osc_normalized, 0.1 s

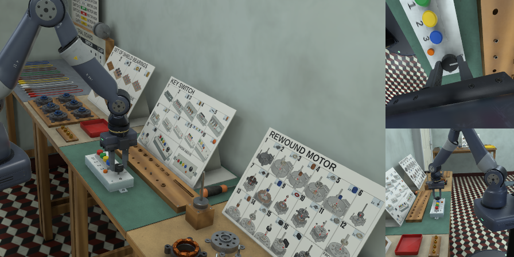R 370 -269 65, 0 0 -100, 97 -25 0, 33. Base. Camera -453 -1259 747, 71 59 -38, 66 -75 8

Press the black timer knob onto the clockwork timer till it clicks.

[0.000, 0.000, -0.012, 0.000, 0.000, 0.000, 1.00, 0.000, 0.000, 0.000]
